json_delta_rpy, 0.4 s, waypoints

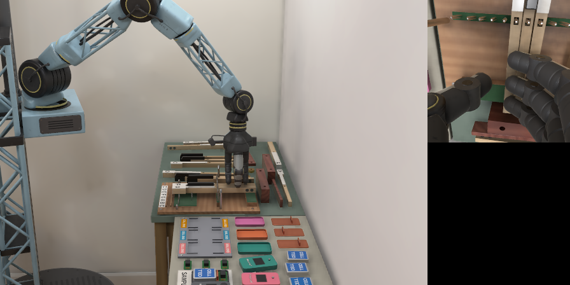R 662 -335 84, -3 -10 -99, 29 95 -10, 15, tips 0 -20 175, 30 18 178, 0 18 178, -30 18 178. Camera 5 -2009 833, 30 90 -32, 95 -32 0

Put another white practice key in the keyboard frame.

{"arm": {"position": {"x": -0.5, "y": 2.6, "z": 8.8}, "rotation": {"roll": 0.0, "pitch": 0.0, "yaw": -0.8}, "grip": 0.09, "thumb": {"thumb_x": 0.0, "thumb_y": 0.6, "thumb_z": 0.1}, "index": {"index_x": 0.0, "index_y": -0.7, "index_z": -0.7}, "middle": {"middle_x": 0.0, "middle_y": 0.2, "middle_z": -0.8}, "ring": {"ring_x": 0.0, "ring_y": 0.0, "ring_z": 0.1}}}
